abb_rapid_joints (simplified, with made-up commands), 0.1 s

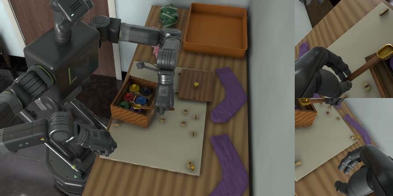R joints 143 76 -117 122 106 -60 -1, 432 -258 162, 1 0 -100, 70 71 0, 22, tips 15 29 125, 24 65 125, 6 65 125, -10 40 66, -21 39 59. L joints 94 26 -64 97 84 -90 -1, 501 41 138, -4 23 -97, -36 91 23, 7, tips 15 -34 125, 24 -56 125, 6 -55 126, -10 -43 56, -22 -42 51. Torso joints 168. Camera 867 -646 1074, -35 56 -75, 85 53 0
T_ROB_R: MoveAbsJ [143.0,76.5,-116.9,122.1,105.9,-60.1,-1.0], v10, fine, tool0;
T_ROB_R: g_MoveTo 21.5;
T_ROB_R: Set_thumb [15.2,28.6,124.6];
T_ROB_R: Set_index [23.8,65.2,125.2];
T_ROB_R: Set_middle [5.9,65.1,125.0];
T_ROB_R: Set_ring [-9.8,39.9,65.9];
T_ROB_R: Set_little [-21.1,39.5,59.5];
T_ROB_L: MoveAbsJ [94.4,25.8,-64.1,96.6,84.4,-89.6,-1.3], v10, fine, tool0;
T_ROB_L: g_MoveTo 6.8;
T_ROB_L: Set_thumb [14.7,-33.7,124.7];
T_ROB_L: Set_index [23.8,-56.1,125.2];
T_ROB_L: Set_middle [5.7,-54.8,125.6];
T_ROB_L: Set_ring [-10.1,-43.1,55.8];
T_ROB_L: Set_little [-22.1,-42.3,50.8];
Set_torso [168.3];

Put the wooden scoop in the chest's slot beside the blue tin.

T_ROB_R: MoveAbsJ [143.2,76.5,-116.7,122.1,106.1,-60.3,-1.0], v10, fine, tool0;
T_ROB_R: g_MoveTo 21.7;
T_ROB_R: Set_thumb [15.4,28.7,124.6];
T_ROB_R: Set_index [23.8,65.4,125.0];
T_ROB_R: Set_middle [5.8,65.5,125.0];
T_ROB_R: Set_ring [-9.9,39.8,65.8];
T_ROB_R: Set_little [-20.8,39.5,59.6];
T_ROB_L: MoveAbsJ [95.2,26.2,-64.6,97.3,88.8,-90.5,-9.5], v80, fine, tool0;
T_ROB_L: g_MoveTo 0.0;
T_ROB_L: Set_thumb [14.7,-49.7,119.8];
T_ROB_L: Set_index [22.8,-50.1,123.2];
T_ROB_L: Set_middle [5.6,-45.8,120.6];
T_ROB_L: Set_ring [-10.2,-43.4,55.7];
T_ROB_L: Set_little [-21.7,-42.3,50.7];
Set_torso [167.1];
